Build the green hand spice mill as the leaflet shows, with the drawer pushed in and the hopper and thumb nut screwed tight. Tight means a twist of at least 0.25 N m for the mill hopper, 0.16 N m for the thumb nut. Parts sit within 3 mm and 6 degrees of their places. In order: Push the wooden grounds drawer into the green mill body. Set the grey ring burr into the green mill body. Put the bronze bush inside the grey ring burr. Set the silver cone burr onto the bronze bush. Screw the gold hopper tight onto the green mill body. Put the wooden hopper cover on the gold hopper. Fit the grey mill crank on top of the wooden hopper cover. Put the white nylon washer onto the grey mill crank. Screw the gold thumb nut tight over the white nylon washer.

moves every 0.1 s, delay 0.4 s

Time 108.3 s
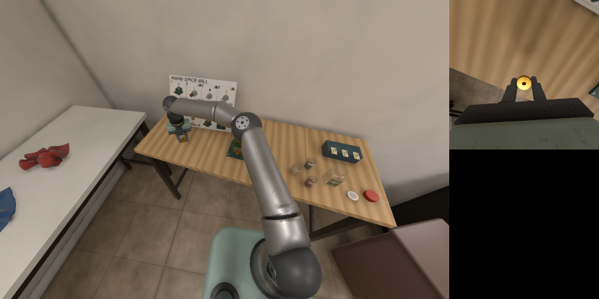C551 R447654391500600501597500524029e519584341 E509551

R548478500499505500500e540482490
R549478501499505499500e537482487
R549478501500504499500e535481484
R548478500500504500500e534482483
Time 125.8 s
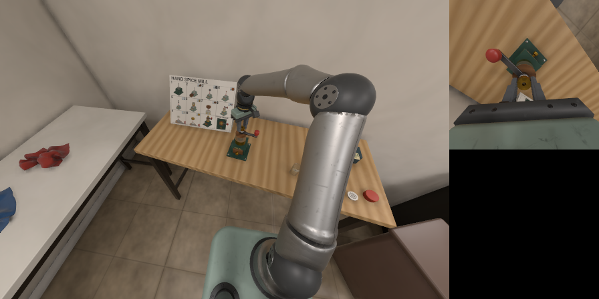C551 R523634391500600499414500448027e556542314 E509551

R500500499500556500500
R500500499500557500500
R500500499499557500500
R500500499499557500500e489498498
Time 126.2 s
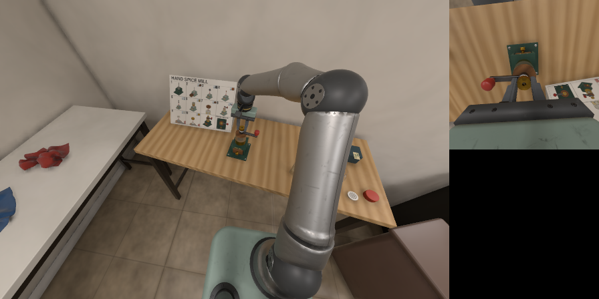C551 R523634391499600499409500542027e550540313 E509551

R500500500500556500500
R500500500500556500500
R500500500500557500500
R500500500500553500500
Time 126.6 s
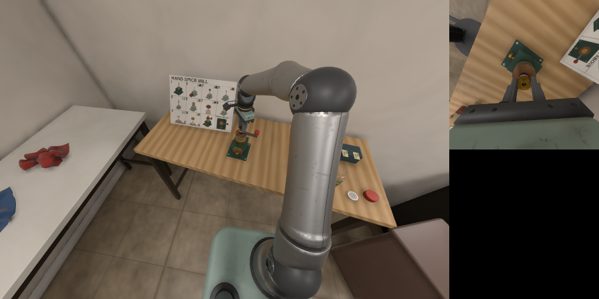C551 R523634391499600500473500596027e543538311 E509551

R500500500500533500500
hold
hold
hold
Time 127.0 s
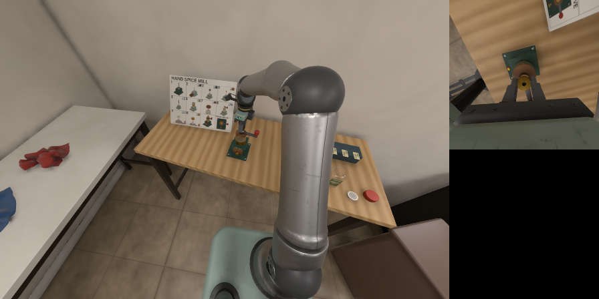C551 R523635391499600501555500583027e537538310 E509551

R500500500500500500511
hold
hold
hold
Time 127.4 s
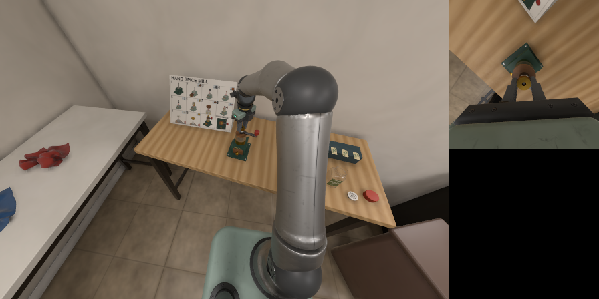C551 R523635391499600501577500564027e535538310 E509551

R500500500500487500500
R500500500500464500500
R500500500500449500500e516502503
R500500500500444500500
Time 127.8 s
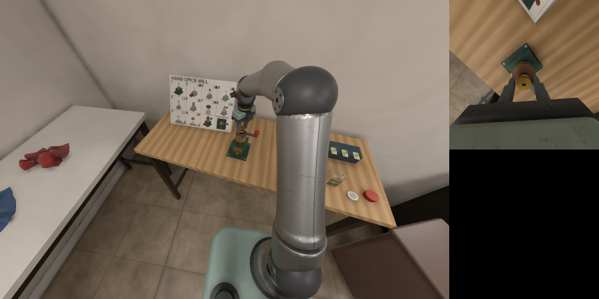C551 R523635391499600501577500564038e535538310 E509551

R500500500500443500500
R499500500499443500500
R500500500499443500500
R501500500500443500500
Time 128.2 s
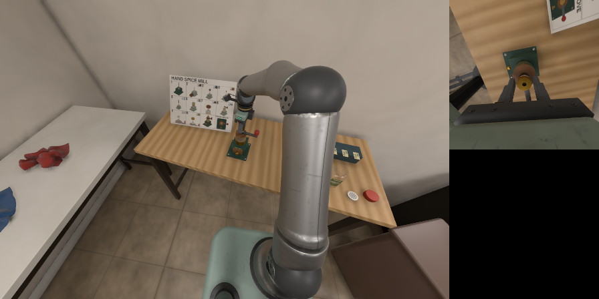C551 R523634391499600501530500595038e539538310 E509551

R500500499500444500500
R500500499500444500500e517504504
R500500500500443501500
R501500500500443501500
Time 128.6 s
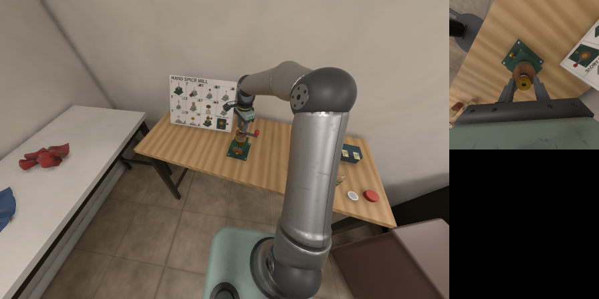C551 R523634391499600499447500585038e544539312 E509551

R500500501500443500500
R500500500500444500500
R500500500500444500500
R500500500500443500500
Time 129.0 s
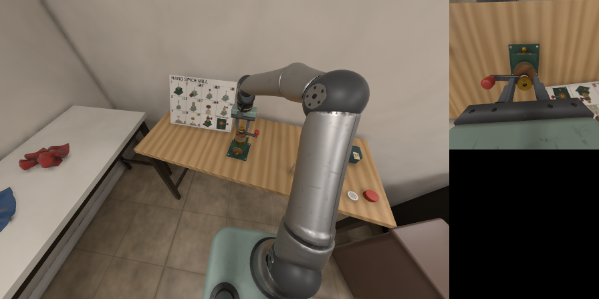C551 R523634391499600499401500514038e551540313 E509551

R500501500500443500500e518509505
R500500500500444500500
R500500500500444500500
R499500500500443500500
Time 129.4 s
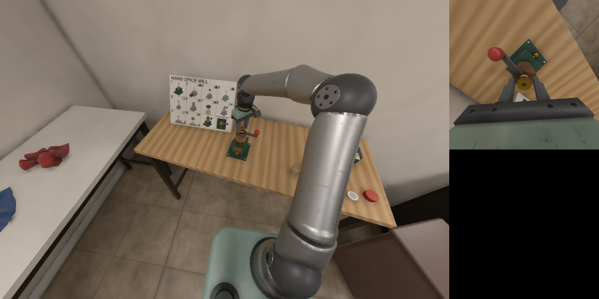C551 R523634391500600499425500434038e557543315 E509551

R500501500500443500500e518512506
R500500500500444500500
R501500500500444500500
R500500500500443500500
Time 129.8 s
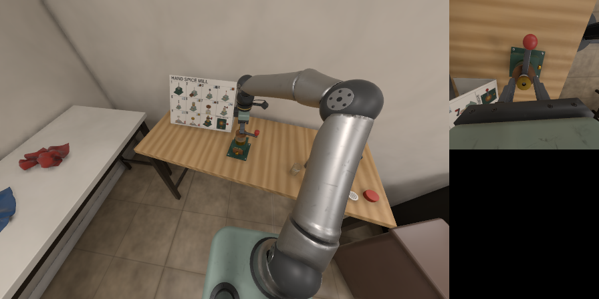C551 R523634391501600500490500400038e564546317 E509551

R500501500500443500500
R500500501500444500500e517517507
R500500500500457500462
R500501500500479500500
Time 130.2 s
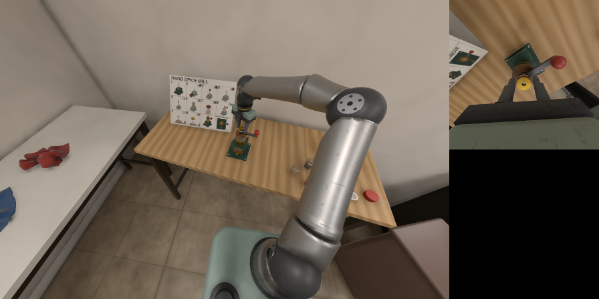C551 R523634391501600501577500436038e572551319 E509551

hold
hold
R500501500500514500500
R500501500500537500500
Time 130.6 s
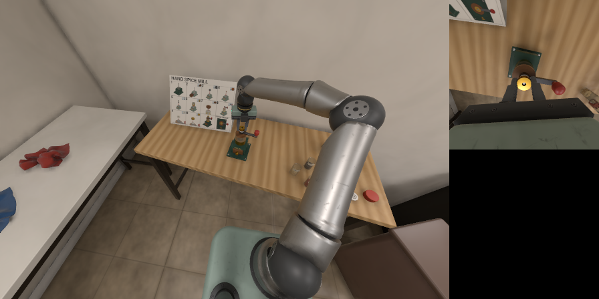C551 R523634391500600501600500498027e578558321 E509551

R500501500500552500500
R500501499500556500500
R500501499500556500500e486488495
R500501499500557500500
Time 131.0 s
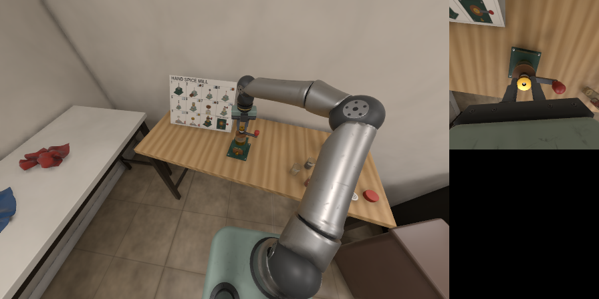C551 R523634391500600501600500496027e578558321 E509551

R500501499500557500500
R500501499500557500500
R500501499500557500500
R500501499500556500500e485492497
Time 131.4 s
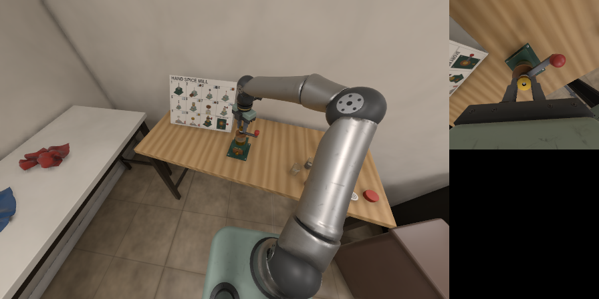C551 R523634391501600501557500417027e571551319 E509551

R500501499500556500500
R500501499500557500500
R500501499499557500500
R500501499500557500500
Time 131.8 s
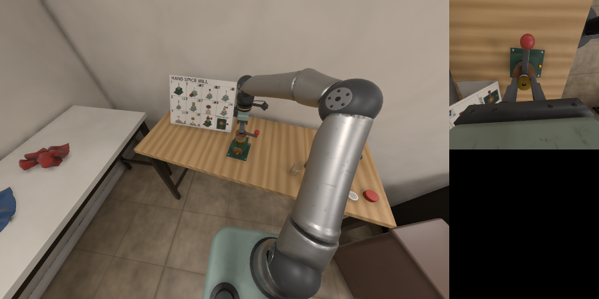C551 R523634391501600500474500404027e563546316 E509551

R500501500500557500500e487495497
R500501500499557500500
R500501500499557500500
R500501500500557500500
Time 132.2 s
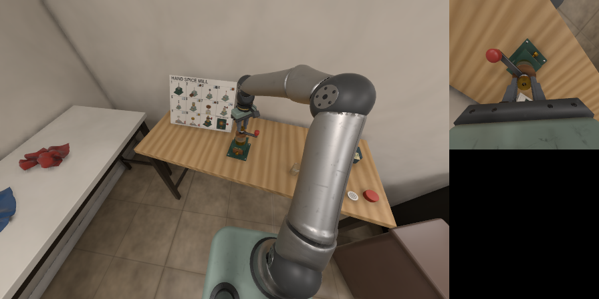C551 R523635391500600499410500457027e557543315 E509551

R500501500500557500500
R500501500500556500500
R500501500500556500500e489498497
R500501500500557500500
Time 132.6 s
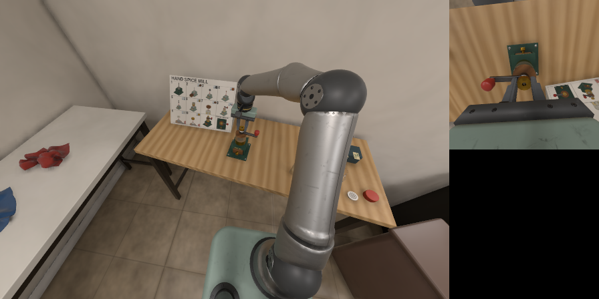C551 R523635391500600499405500531027e550540313 E509551

R500501500500556500500
R500501500500556500500
R500501500500557500500
R500501500500557500500
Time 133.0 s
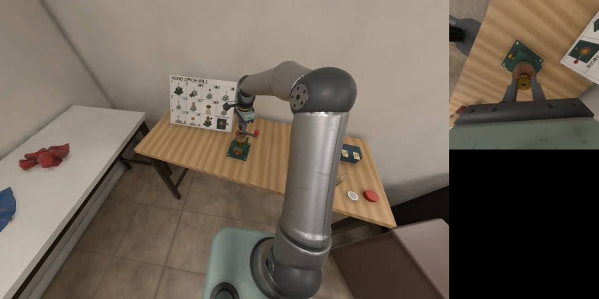C551 R523634391499600500472500596027e544539312 E509551

R500501500500544500500
R500501500500521500500
hold
hold
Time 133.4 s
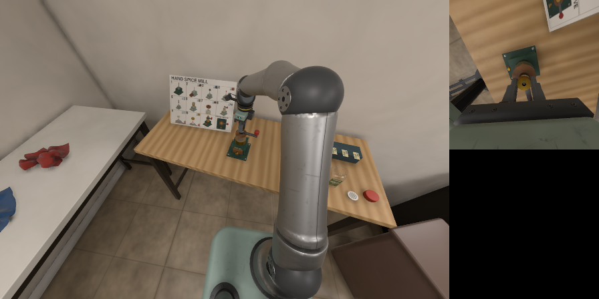C551 R523635391499600500546500589027e538538310 E509551

R500501500500499500511
hold
hold
hold
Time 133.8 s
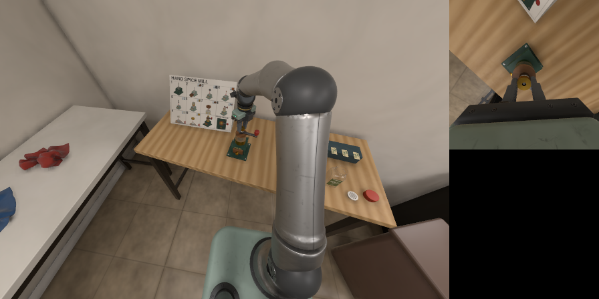C551 R523635391499600501577500564027e535538310 E509551

R500499500500496500500
R500499500500477500500e509500502
R500500500500456500500
R501501500500447500500
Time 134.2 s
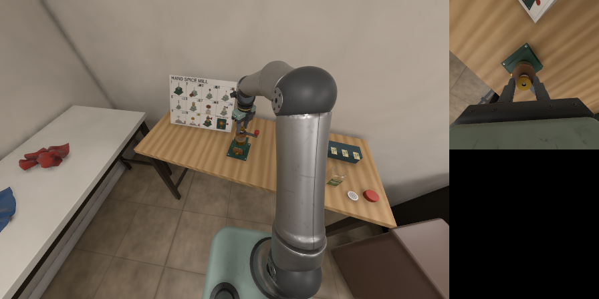C551 R523635391499600501577500564038e535538310 E509551

R499500499500445500500
R500500500500445500500
R501500500500445500500
R500500500500445500500e516504504
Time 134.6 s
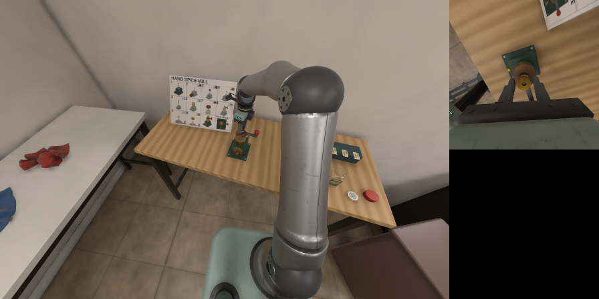C551 R523635391499600500541500591038e538538310 E509551

R500500500500445500500
R500500500500445500500
R500500500500445500500
R500500500499445500500
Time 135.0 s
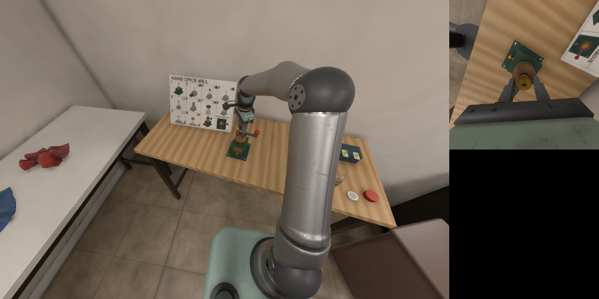C551 R523635391499600500460500592038e543539311 E509551

R500500500499446500500
R500500500500446500500e516505504
R500500499500445500500
R501500500500445500500
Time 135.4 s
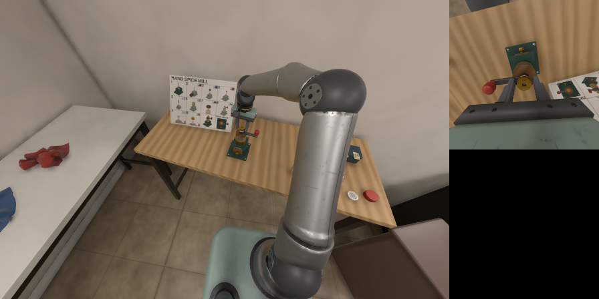C551 R523635391500600499405500531038e549540313 E509551

R500501500500445500500
R500501500500445500500
R500500501500449500462e516509504
R500500500500469500500
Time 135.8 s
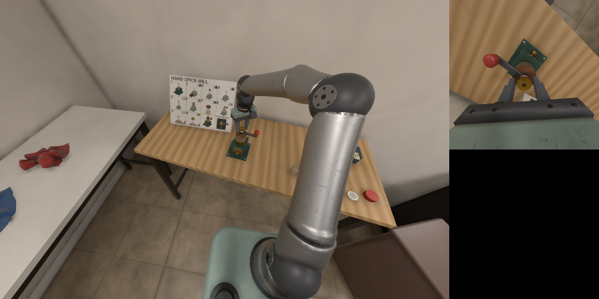C551 R523635391501600499408500460038e556542315 E509551

R500500500500489500500
hold
R500500500500504500500
R500500500500524500500
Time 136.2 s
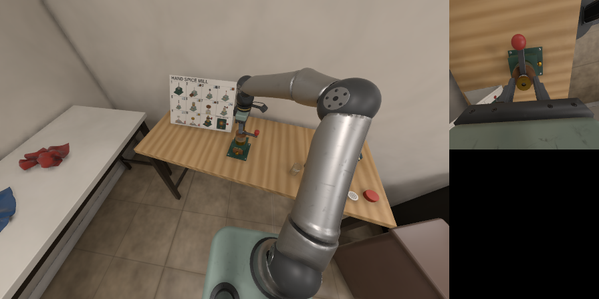C551 R523635391501600500472500404029e562545316 E509551

R500500500500545500500
R500500500500554500500
R500500500500554500500
R500500500500555500500
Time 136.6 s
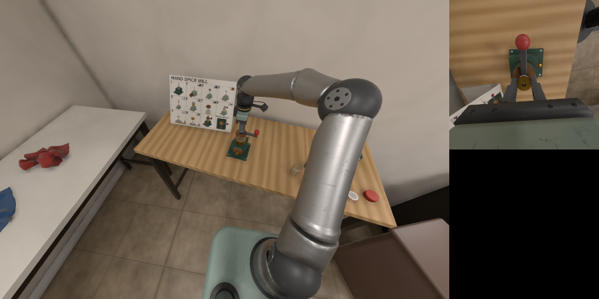C551 R523635391501600500469500405028e563546316 E509551

R500500500500555500500e488495497
R500500500500555500500
R500500500500555500500
R500500500500555500500
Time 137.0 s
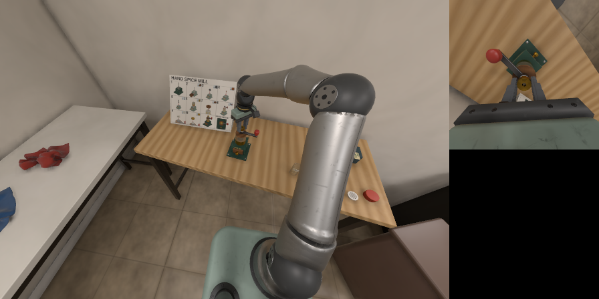C551 R523635391501600499410500456028e556543315 E509551

R500500500500554500500
R500500500500555500500
R500500500500555500500e489497497
R500500500500555500500
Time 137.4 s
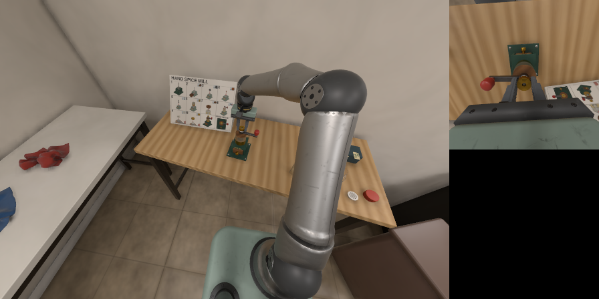C551 R523635391499600499407500538028e550540313 E509551

R500500500500556500500
R500500500500556500500
R500500500500556500500
R500500500500556500500
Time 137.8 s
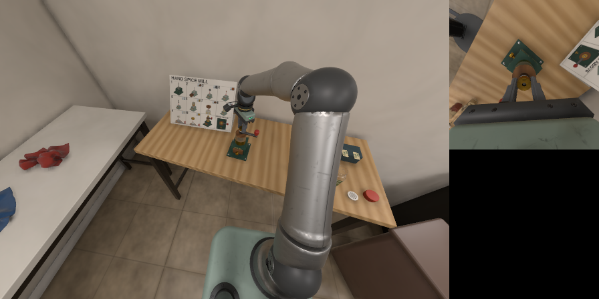C551 R523635391499600500456500590027e545539312 E509551

R500500500500552500500e490499498
R500500499499533500500
hold
R500500500
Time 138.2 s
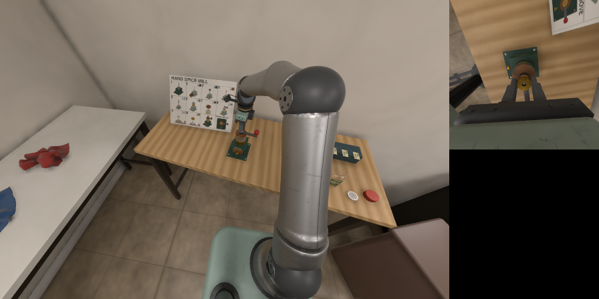C551 R523635391499600501546500589028e538538310 E509551

R500500500500501500500
hold
hold
R500500500500500500511
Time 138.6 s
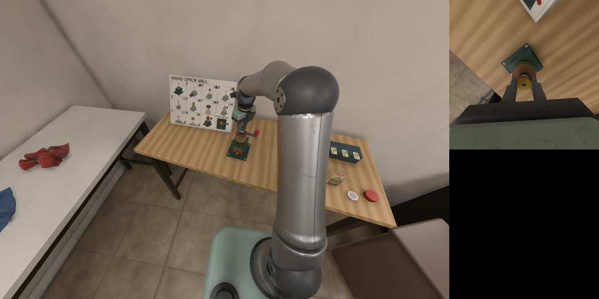C551 R523635391499600500576501564029e536538310 E509551

hold
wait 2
R500498500
R500488499501500500500
R502477498503500502517
